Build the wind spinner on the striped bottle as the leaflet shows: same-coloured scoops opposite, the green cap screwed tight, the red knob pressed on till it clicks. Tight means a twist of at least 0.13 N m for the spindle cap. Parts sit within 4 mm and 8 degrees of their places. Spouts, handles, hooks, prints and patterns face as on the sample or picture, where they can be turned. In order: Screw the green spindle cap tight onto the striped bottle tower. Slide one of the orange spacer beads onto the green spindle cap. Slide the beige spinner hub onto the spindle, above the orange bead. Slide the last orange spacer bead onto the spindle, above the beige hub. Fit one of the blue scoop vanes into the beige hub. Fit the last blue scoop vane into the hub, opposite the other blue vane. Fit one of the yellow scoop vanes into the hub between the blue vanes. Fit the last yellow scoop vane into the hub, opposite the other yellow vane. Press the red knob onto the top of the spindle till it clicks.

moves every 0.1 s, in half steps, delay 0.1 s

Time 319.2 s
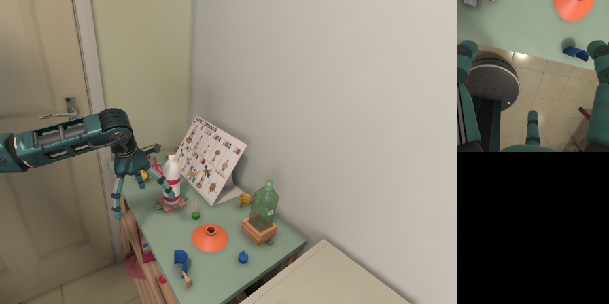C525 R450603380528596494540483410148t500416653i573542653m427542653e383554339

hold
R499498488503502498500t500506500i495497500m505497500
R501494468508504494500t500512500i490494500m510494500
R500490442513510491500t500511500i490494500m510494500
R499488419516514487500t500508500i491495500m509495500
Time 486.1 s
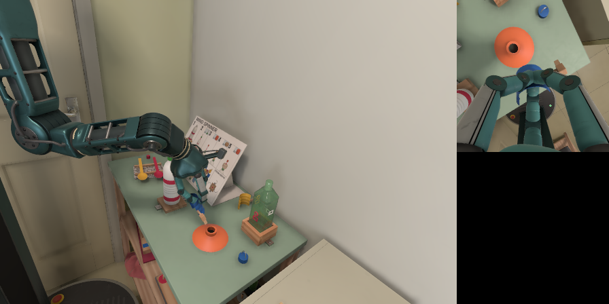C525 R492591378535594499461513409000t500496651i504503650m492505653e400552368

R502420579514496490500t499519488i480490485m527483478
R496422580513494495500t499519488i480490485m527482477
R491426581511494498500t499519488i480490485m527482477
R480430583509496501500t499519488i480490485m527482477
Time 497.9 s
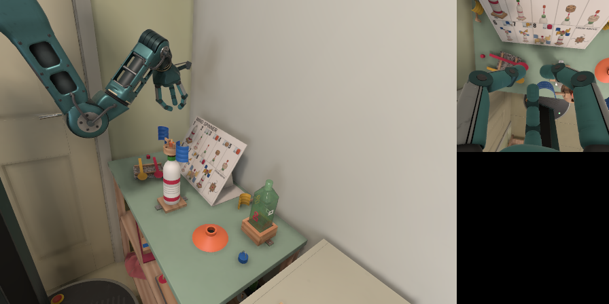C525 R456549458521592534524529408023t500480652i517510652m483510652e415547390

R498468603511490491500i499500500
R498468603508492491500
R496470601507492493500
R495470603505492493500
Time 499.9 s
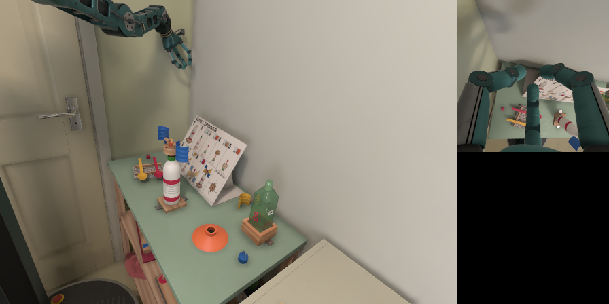C525 R450523542554581522538500408023t500480652i517510652m483510652e412488450

hold
R500502500
R501506498
R501512498e500512500
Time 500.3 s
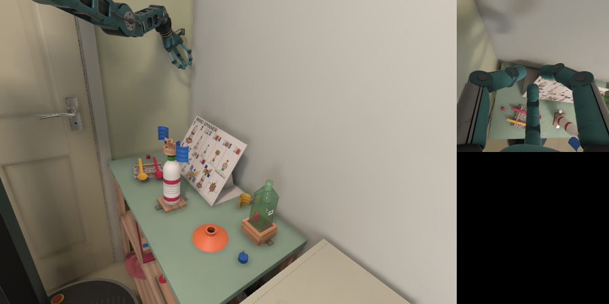C525 R450523543554581522538500408023t500480652i517510652m483510652e412488450

R501518498e500520500
R500524500e500526500
R500530500e500532500
R500538500e500538500
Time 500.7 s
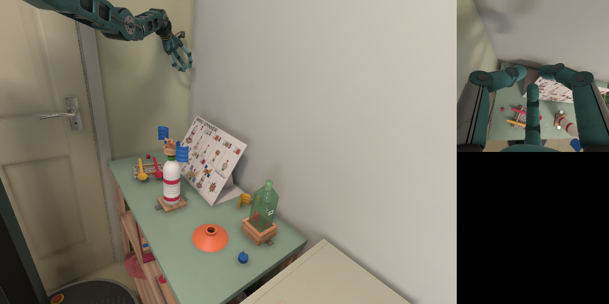C525 R450527542554581522538500408023t500480652i517510652m483510652e412493450

R500544500e500542500
R500550500e500544500
R500548500e500544500
R500546500e500544500
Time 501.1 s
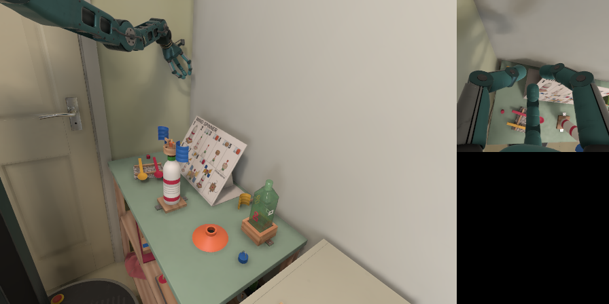C525 R450537542554581522538500408023t500480652i517510652m483510652e412502450

R500544500e500544500
R500542500e500544500
R501544498e500546500
R501544498e500544500
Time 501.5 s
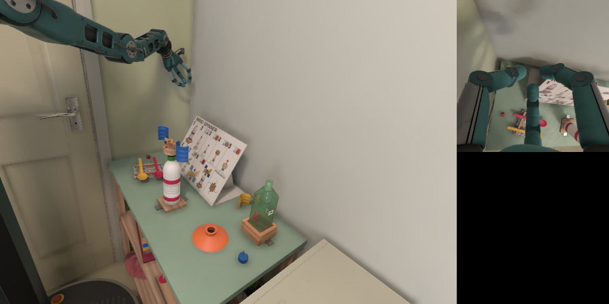C525 R450546543554581522538500408023t500480652i517510652m483510652e412512450

R500542500e500542500
R500542500e500542500
R500542500e500542500
R500540500e500542500
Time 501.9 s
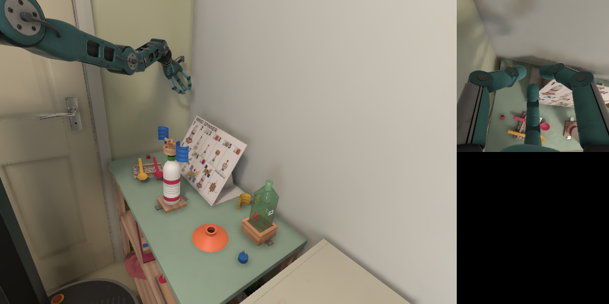C525 R450556542554581522538500408023t500480652i517510652m483510652e412521450

R500542500e500544500
R500546500e500546500
R500548500e500548500
R500548500e500548500
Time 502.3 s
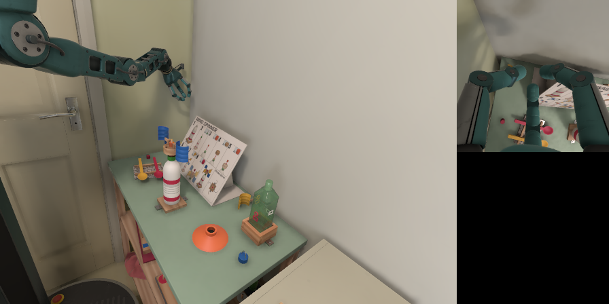C525 R450565543554581522538500408023t500480652i517510652m483510652e412530450

R501546498e500548500
R501546498e500546500
R500544500e500544500
R500546500e500546500
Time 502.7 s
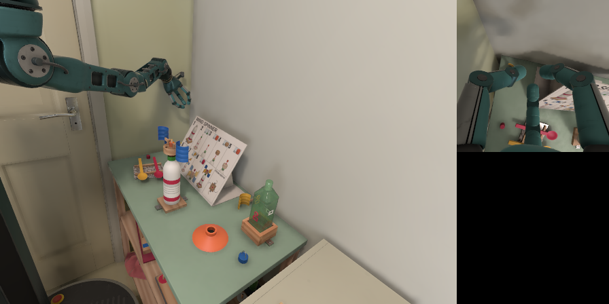C525 R450575542554581522538500408023t500480652i517510652m483510652e412540450

R500544500e500546500
R500546500e500546500
R500544500e500546500
R498546499e500548500
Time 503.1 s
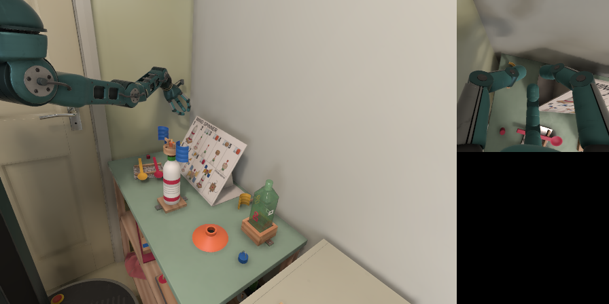C525 R450585543554581522538500408023t500480652i517510652m483510652e412549450

R500546500e500548500
R500548500e500546500
R500544500e500546500
R501544498e500546500
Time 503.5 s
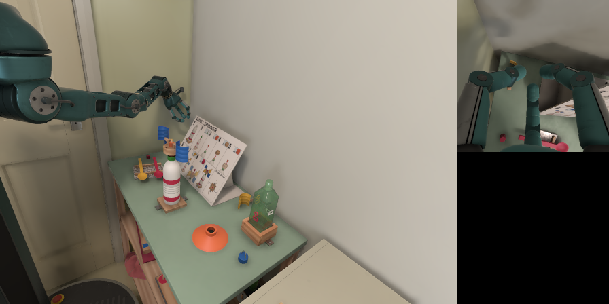C525 R450594543554581522538500408023t500480652i517510652m483510652e412559450

R501542498e500544500
R500542500e500542500
R500544500e500544500
R500546500e500544500
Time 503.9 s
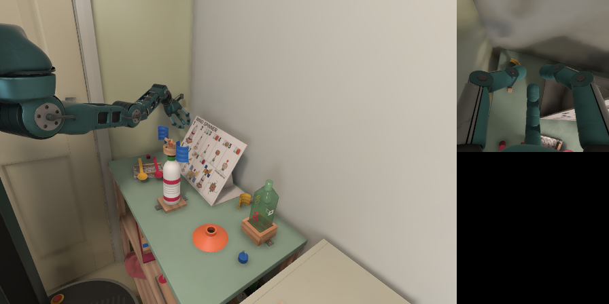C525 R450603542554581522538500408023t500480652i517510652m483510652e412568450

R500544500e500544500
R500542500e500544500
R500544500e500546500
R500544500e500546500
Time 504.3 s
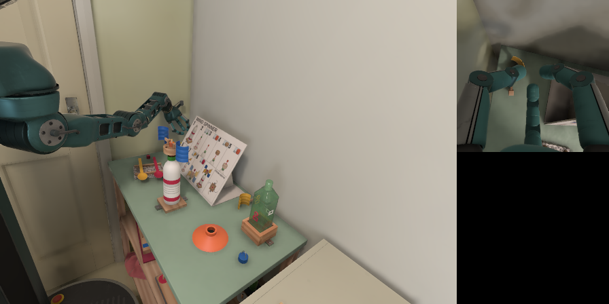C525 R450613542554581522538500408023t500480652i517510652m483510652e412577450

R500540500e500544500
R500532500e500540500
R500526500e500532500
R500520500e501522498
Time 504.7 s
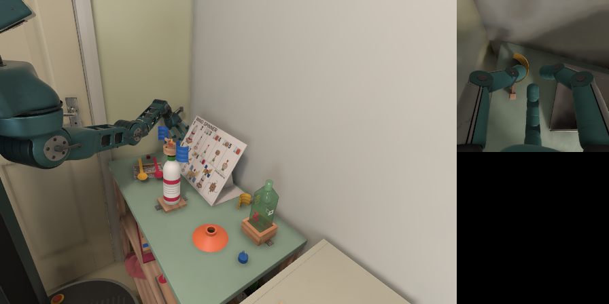C525 R450620543554581522538500408023t500480652i517510652m483510652e412586450

R500514500e500512500
hold
hold
hold
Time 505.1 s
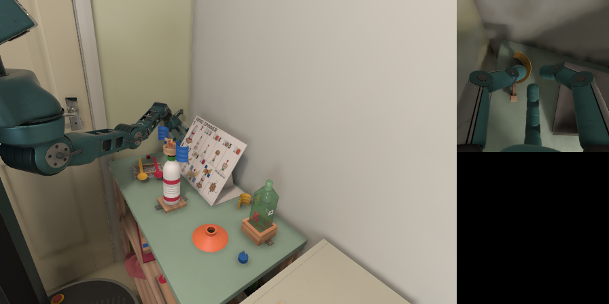C525 R450622543554581522538500408023t500480652i517510652m483510652e412587450

hold
R512490486501500503500
R523482477499500504500
R523494484498502503500
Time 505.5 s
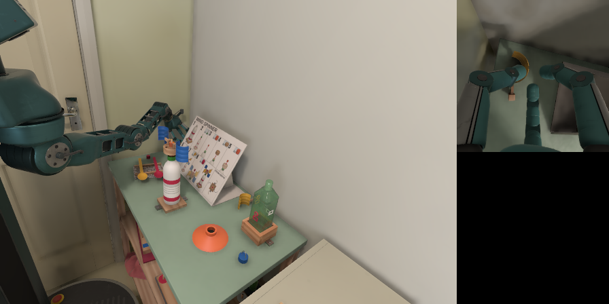C525 R453620540553582522538500408023t500480652i517510652m483510652e413590449

R509516501
R494542513499500497500
R485556519502500497500
R488556514502500497500
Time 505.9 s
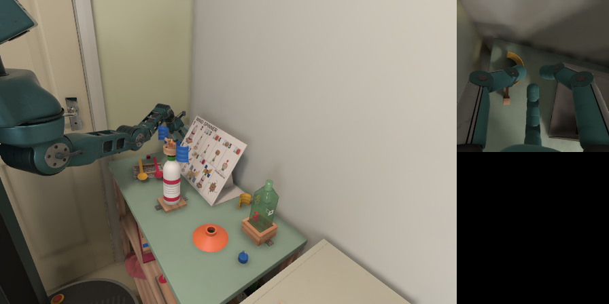C525 R452627542554582521538500407023t500480652i517510652m483510652e413589449

R497540505
R500524500
hold
hold
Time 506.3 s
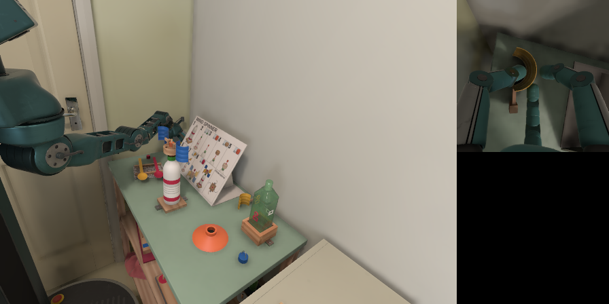C525 R452633543555581522538500407023t500480652i517510652m483510652e412589449

hold
Rt500505500i496498500m504498500
hold
Rt500505500i496498500m504498500
Rt500505500i496497500m504497500
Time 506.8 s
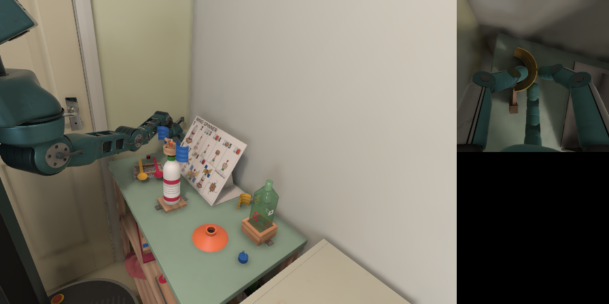C525 R452633543554581522538500407015t500485652i514508652m486508652e412589449

Rt500505500i496498500m504498500
Rt500505500i496497500m504497500
Rt500505500i495497500m505497500
Rt500499500i497498500m501500500
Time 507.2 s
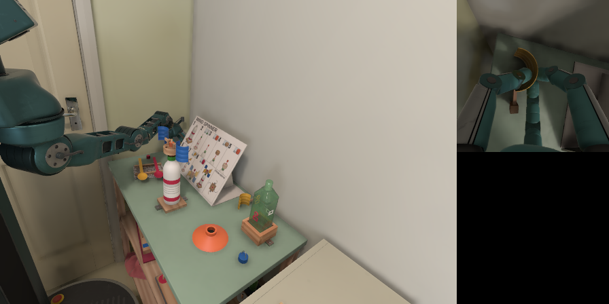C525 R452633543554581522538500407006t500490653i510506653m490506653e412589449

Rt500508496i490494494m510494494
Rt500516490i481489486m519489486
Rt500522486i476486480m525486480
Ri478487482m523486482
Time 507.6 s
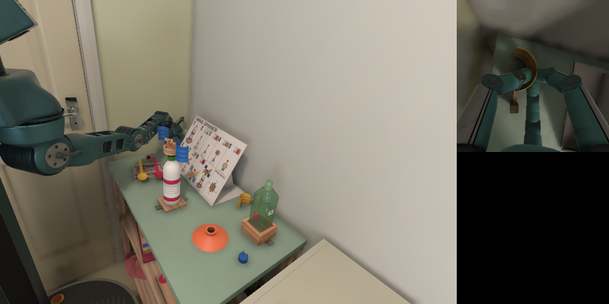C525 R452633543554581522538500407000t500491652i506504651m493504651e412589449

Rm522487483
Rm522487483
Ri479487484m522486483
R500496500
R500490500e500490500
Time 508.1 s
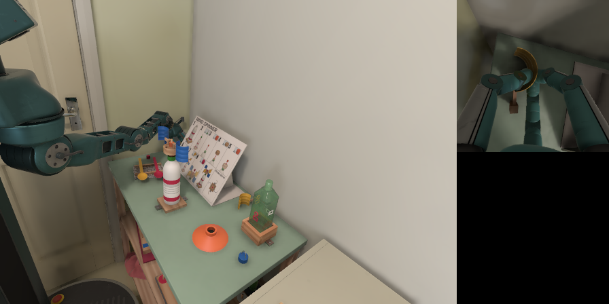C525 R452633543554581522538500407000t500491652i506503651m493504651e412589449

R500482500i480487484m521486483e500482500
R500476500i480487484m521486483e500474500
R500472500i480487484m521486483e500470500
R500464500i480487484m521486483e500464500
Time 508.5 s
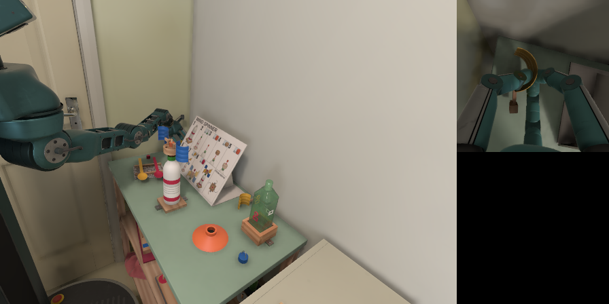C525 R452628543554581522538500407000t500491652i506503651m493504651e412584449

R500458500i480487484m521485483e500460500
R500452500i480487484m521485483e500460500
R500454500i480487484m521485483e500462500
R500458500i480486484m521485483e500464500
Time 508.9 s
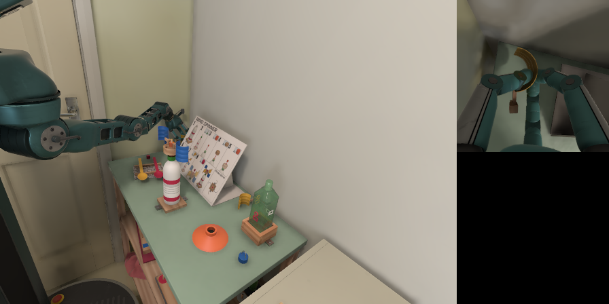C525 R452619543554581522538500407000t500491652i506503651m493504651e412576449

R500462500i480486484m521485483e500464500
R501464498i481486484m521485483e500466500
R501462498i481486484m520485483e500464500
R500464500i481486484m520484483e500462500
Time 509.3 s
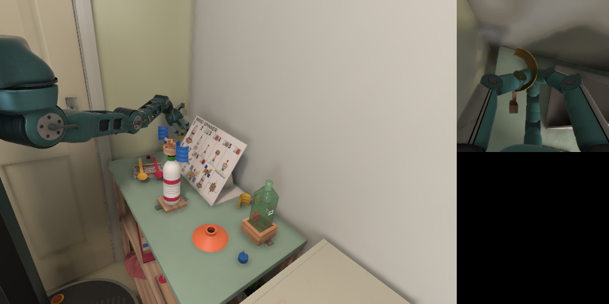C525 R452611543554581522538500407000t500491652i506503651m493504651e412569449

R498464499i481486484m520484483e500464500
R498462499i481486484m520484483e498462499
R500456500i481486484m520484483e500458500
R500460500i481486484m520484483e500458500
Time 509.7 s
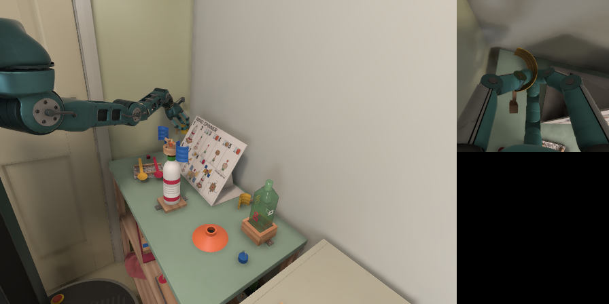C525 R452603543555581522538500407000t500491652i506503651m493504651e412561449

R500460500i481486484m520484483e500460500
R500464500i481486484m520484483e500462500
R500462500i481485484m520483483e500462500
R501460498i481485484m519483483e500462500
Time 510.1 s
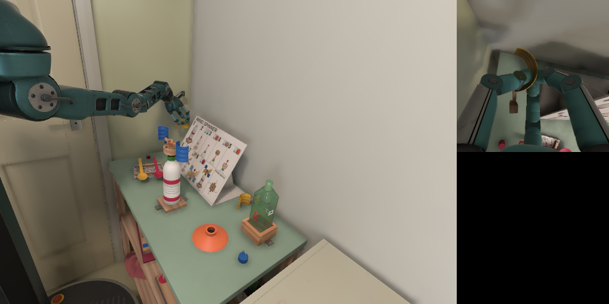C525 R452594543554581522538500407000t500491652i506503651m493504651e412553449

R501458498t500521486i482485484m519483483e500460500
R500460500i482485484m519483483e500458500
R500462500i482485484m519483483e500460500
R500462500i482485485m519483484e500462500
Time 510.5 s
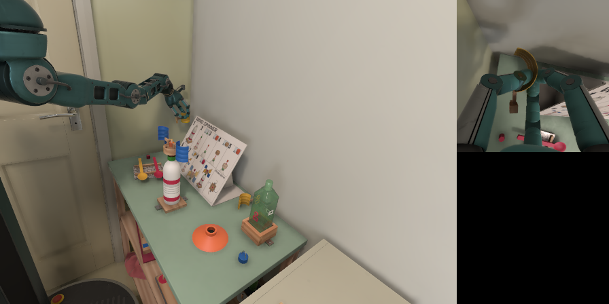C525 R452587543554581522538500407000t500491652i506503651m493504651e412544449

R500460500i482485485m519483483e500462500
R500462500i482485485m519483483e500462500
R500460500i482485485m519483483e500462500
R500464500i483485485m519483483e500464500
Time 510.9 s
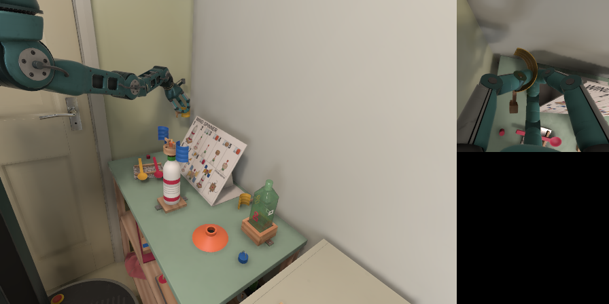C525 R452579543554581522538500407000t500491652i506503651m493504651e412536449

R500464500i483485485m519483483e500466500
R500468500i483485486m519483484e500466500
R500468500i483485486m518483484e500466500
R499468497i483485486m518483484e498466499
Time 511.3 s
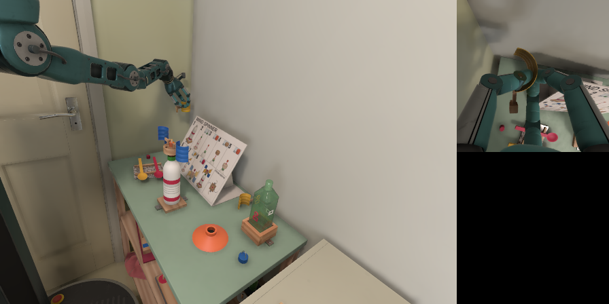C525 R452572543554581522538500407000t500491652i506503651m493504651e412529449

R499460497i483485486m518483484e498462499
R500454500i483485486m518482484e500456500
R500456500i483485486m518482484e500458500
R500458500i483485486m518482484e500460500
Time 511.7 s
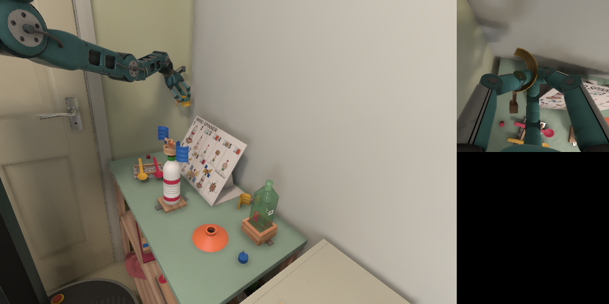C525 R452563543554581522538500407000t500491652i506503651m493504651e412521449

R500460500t500522486i484485486m518482484e500460500
R500462500i484485486m518482484e500460500
R500462500i484485486m518482484e500460500
R500462500i484485486m518482484e500462500
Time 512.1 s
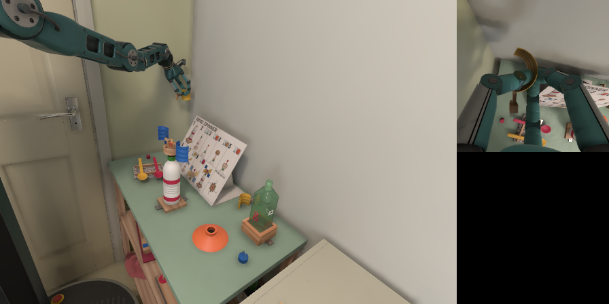C525 R452555543554581522538500407000t500491652i506503651m493504651e412513449

R500462500i484485486m518482484e500464500
R501464498i484485486m518482484e500466500
R501464498i484485486m518482484e500464500
R500462500i484485487m517482484e500460500
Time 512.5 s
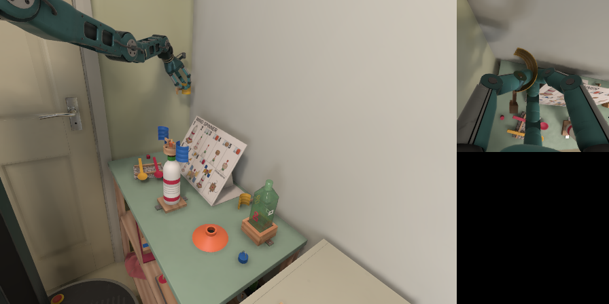C525 R452547543554581522538500407000t500491652i506503651m493504651e412505449

R500462500i485485487m517482484e500460500
R500460500i485485487m517482485e500460500
R500462500i485485487m517482485e500462500
R500462500i485485487m517482485e500464500
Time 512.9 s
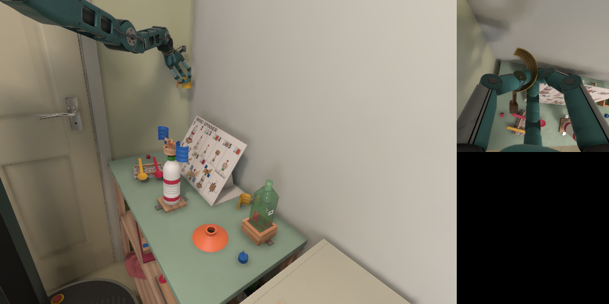C525 R452539543554581522538500407000t500491652i506504651m493504651e412497449

R500468500i485485487m517482485e500466500
R500472500i485485487m517482485e498468499
R499482497i485485487m517482484e498472499
R499488497i485485487m517481484
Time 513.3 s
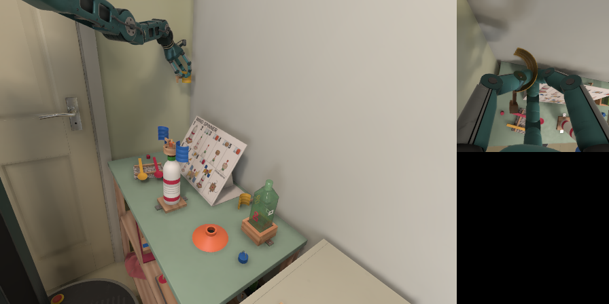C525 R452534543554581522538500407000t500491652i506504651m493504651e412490449

R500496500i485485487m517481484
Ri485485487m517481484
Rt499522485i486485487m517481484
Ri486485487m516481484
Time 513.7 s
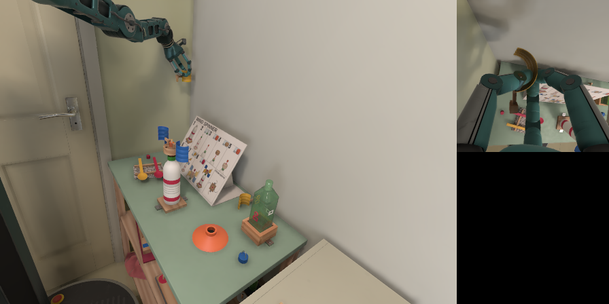C525 R452533543554581522538500407000t500491652i506504651m493504651e412489449

Ri486485487m516481484
R501494498i486485488m516481485
R505478493502500504500i486485488m516481485
R512466486504498508500i486485488m516481485
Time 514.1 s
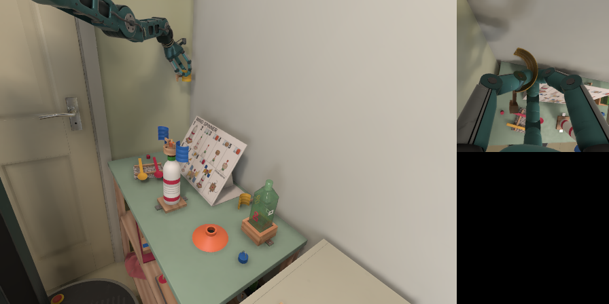C525 R452532542554581523538501407000t500491651i506504651m493504651e413490449

R523474467507494514500i486485488m516481485
R530488448511492520500i486485488m516481485
R533502423514488519500i486485488m516481485
R534510404516486518500i486485488m516481485
